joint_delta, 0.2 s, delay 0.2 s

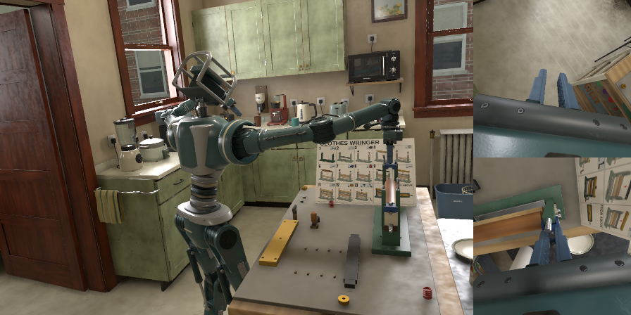R joints 107 64 -99 49 -88 99 -135, 479 -594 246, 0 0 -100, 86 51 0, 12. L joints 119 73 -92 95 -86 75 10, 531 392 386, 63 -16 -76, -25 -97 0, 20. Torso joints 489. Base. Camera -861 -1367 655, 59 77 -23, 78 -62 -10

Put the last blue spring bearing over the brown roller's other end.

R456519483527525441510498 B500500500
